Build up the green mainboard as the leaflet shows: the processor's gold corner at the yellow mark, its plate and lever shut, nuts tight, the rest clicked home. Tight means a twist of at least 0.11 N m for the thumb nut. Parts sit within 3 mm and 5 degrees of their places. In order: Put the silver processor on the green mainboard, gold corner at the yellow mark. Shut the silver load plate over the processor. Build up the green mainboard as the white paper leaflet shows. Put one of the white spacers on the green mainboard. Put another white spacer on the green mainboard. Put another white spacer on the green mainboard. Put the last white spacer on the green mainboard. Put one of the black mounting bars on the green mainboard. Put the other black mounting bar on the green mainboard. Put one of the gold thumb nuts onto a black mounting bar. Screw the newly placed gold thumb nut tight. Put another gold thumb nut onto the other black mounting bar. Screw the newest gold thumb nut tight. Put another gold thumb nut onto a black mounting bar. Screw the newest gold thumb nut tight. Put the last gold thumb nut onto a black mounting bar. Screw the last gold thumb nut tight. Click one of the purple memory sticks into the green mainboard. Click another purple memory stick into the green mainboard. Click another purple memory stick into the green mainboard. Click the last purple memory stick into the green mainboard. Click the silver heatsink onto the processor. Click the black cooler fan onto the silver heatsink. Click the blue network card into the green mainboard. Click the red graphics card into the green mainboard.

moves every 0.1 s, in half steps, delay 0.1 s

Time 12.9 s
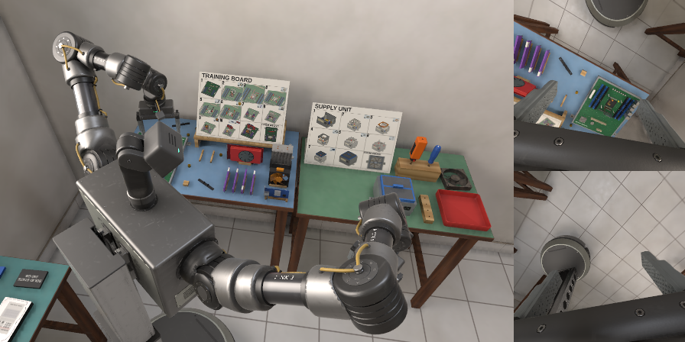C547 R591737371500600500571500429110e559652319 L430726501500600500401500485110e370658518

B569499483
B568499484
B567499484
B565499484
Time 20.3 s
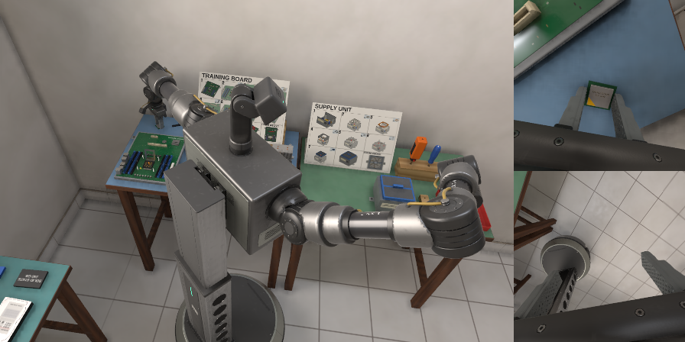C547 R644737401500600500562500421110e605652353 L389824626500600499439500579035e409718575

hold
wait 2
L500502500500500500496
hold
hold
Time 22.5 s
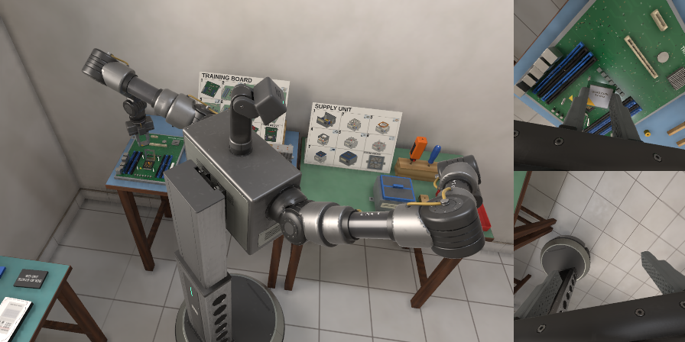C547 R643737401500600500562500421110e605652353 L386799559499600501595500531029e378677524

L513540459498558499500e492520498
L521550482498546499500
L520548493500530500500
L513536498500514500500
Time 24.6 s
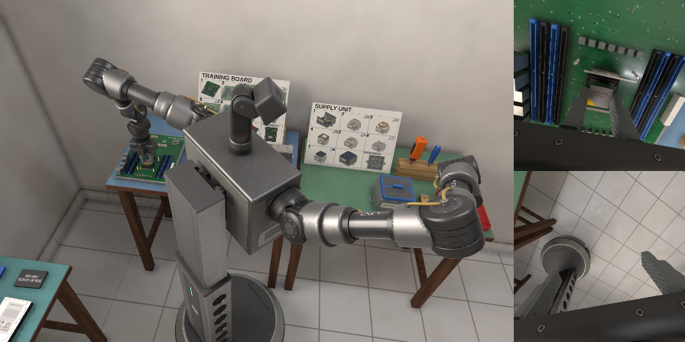C547 R644737401500600500562500421110e605652353 L390816550500600500599500487029e376689529

L500508500
L500508500
L500508500
hold
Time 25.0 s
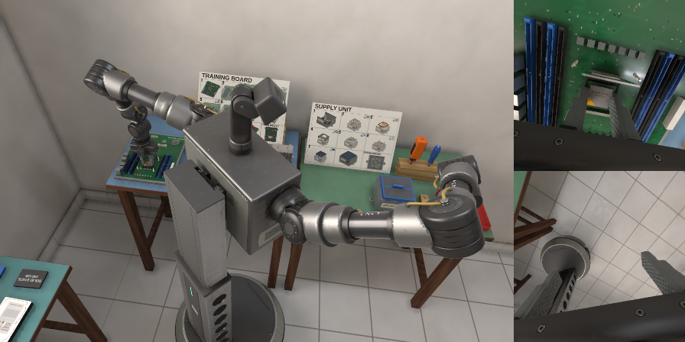C547 R644737401500600500562500421110e605652353 L390818550500600500599500487029e376691530

L500500500
hold
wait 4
L500500500500500500510
L498500499500500500508
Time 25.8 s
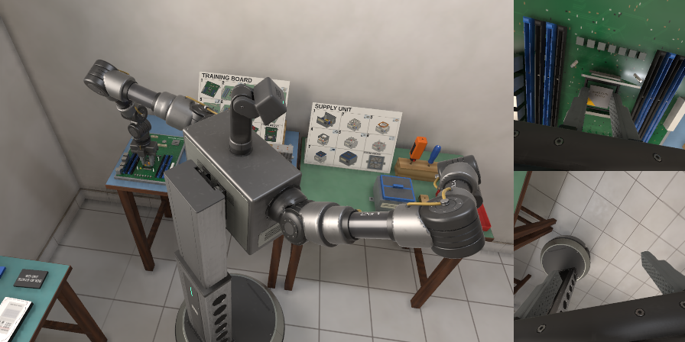C547 R644737401500600500562500421110e605652353 L390819550500600500599500487029e376691530

hold
hold
hold
L500490500
L501474503
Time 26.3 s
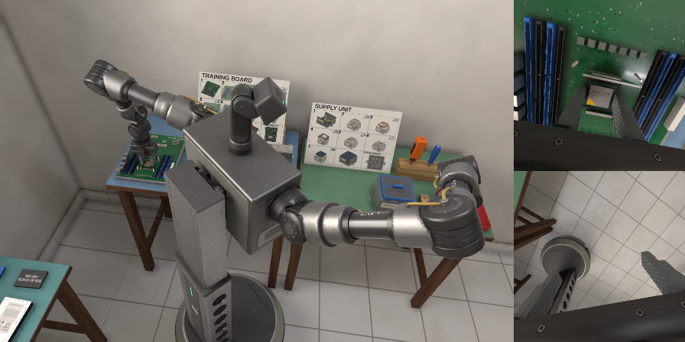C547 R644737401500600500562500421110e605652353 L390819550500600500599500487037e376691530

L502452517
L505432537500500500463
L508436552
L510458558
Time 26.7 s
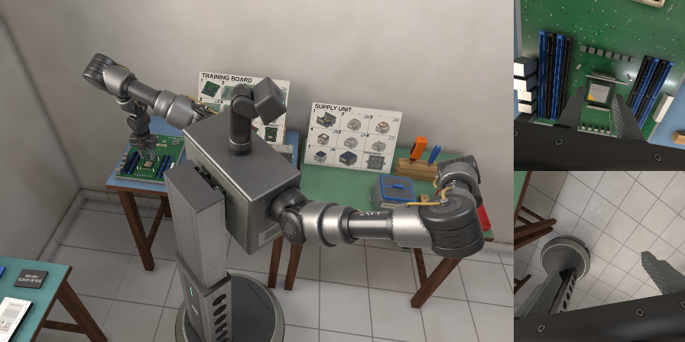C547 R643737401500600500562500421110e605652353 L390808554500600500599500487035e378683529

L508484552
L503506538
L500516521
L501516507
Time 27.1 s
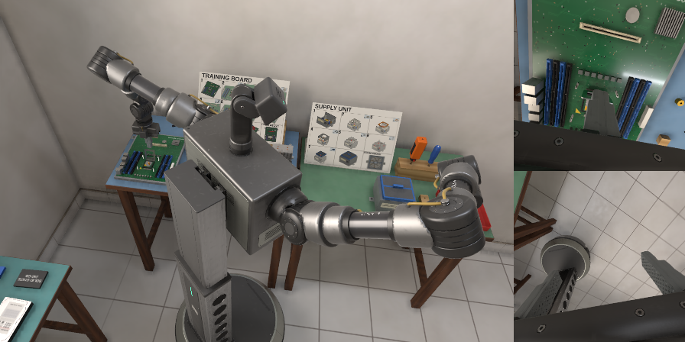C547 R644737401500600500562500421110e605652353 L392804565500600500599500487000e381681534

L502510501
L501506498
L498502490e494504490
L497498480
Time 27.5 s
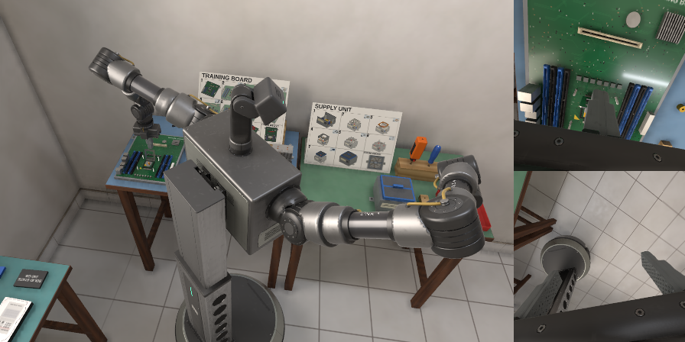C547 R644737401500600500562500421110e605652353 L392806566500600500599500487000e381683536

L495496470
L495496468
L496500469
L496504469
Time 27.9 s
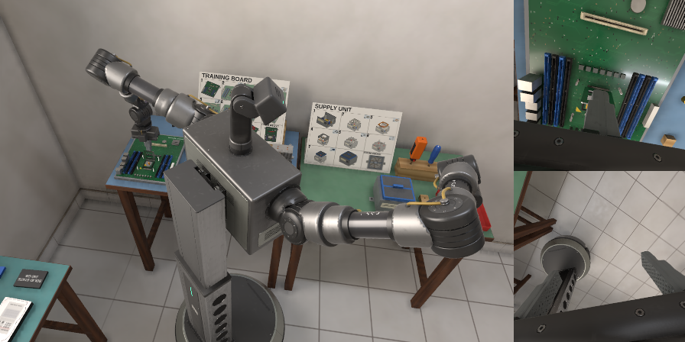C547 R643737401500600500562500421110e605652353 L391806560500600500599500487000e379682532

L496510469
L495514470
L496518473
L497520476
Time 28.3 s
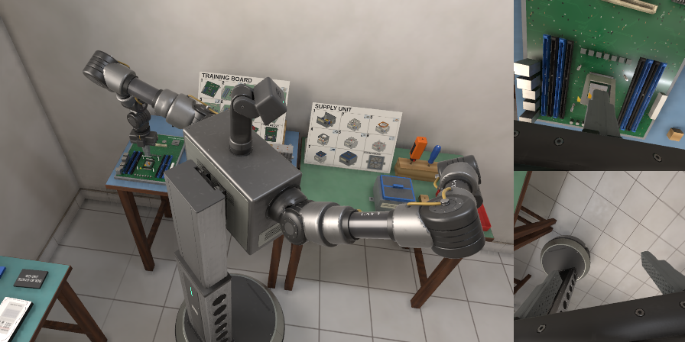C547 R644737401500600500562500421110e605652353 L390808554500600500599500487000e378682529

L498522478
L498524483
L498524490
L499520493
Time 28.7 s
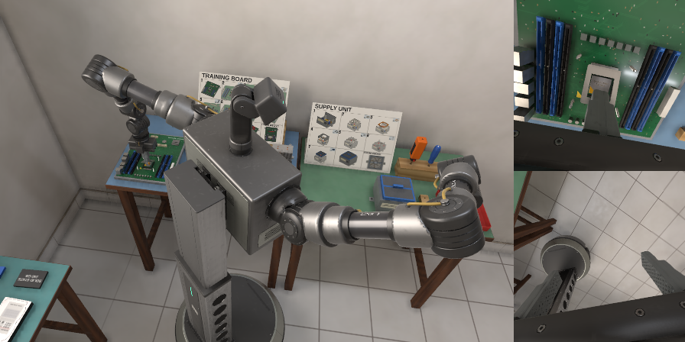C547 R644737401500600500562500421110e605652353 L390813549500600500599500487000e376686528

L498518495
L497514496
L500510500
hold
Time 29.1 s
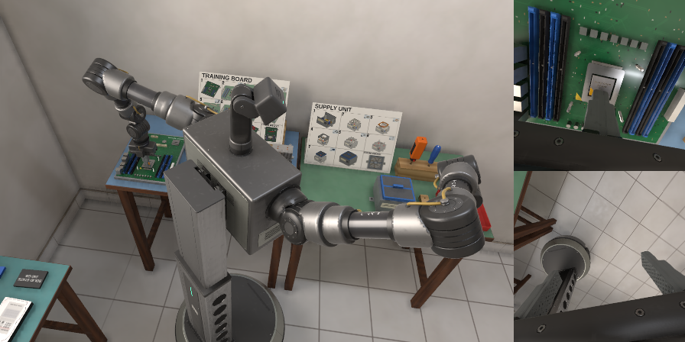C547 R643737401500600500562500421110e605652353 L389817548500600500599500487000e376689528

L500500500
hold
hold
L500484500e500488491
L500464496e501472480
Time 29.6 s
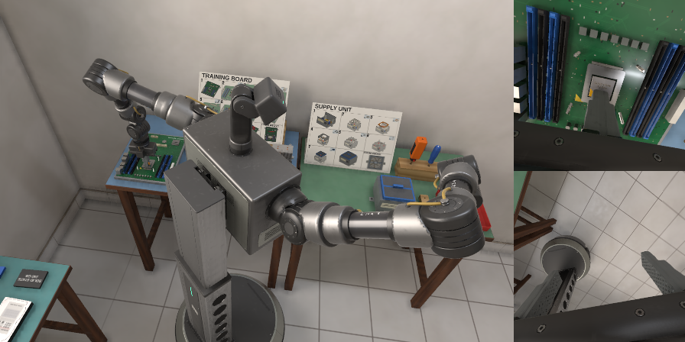C547 R644737401500600500562500421110e605652353 L389817548500600500599500487000e376689529

L502444479e503452465
L505434462e506440455
L513444446e506446451
L520464441e503464456
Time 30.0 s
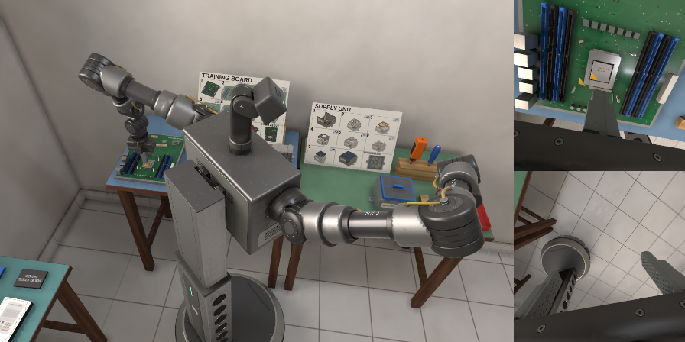C547 R643737401500600500562500421110e605652353 L390806544500600500599500487000e376680522

L521488452e498488470
L517508468e492508485
L510518485e493518496
L505516496e495516502
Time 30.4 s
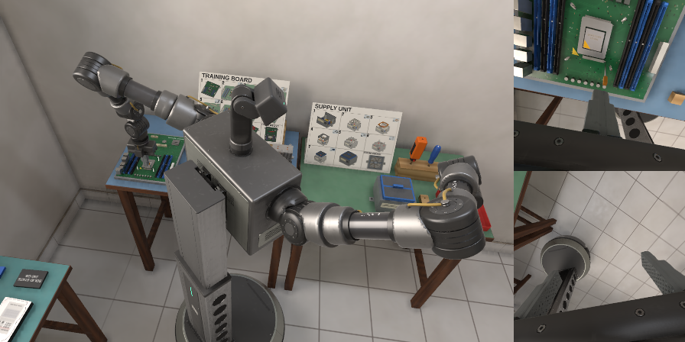C547 R644737401500600500562501421110e605652353 L394803533500600500599500487000e376676515

L500510500e496512503
L499504502e498506504
L502502513
L504498527
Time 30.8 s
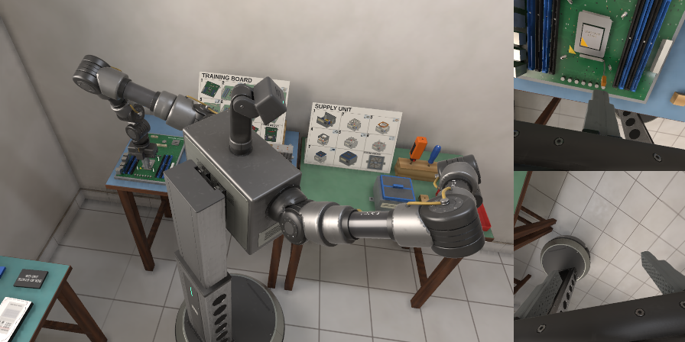C547 R644737401500600500562500421110e605652353 L395805533500600500599500487000e375678515

L504496534
L505498537
L505502537
L504506534
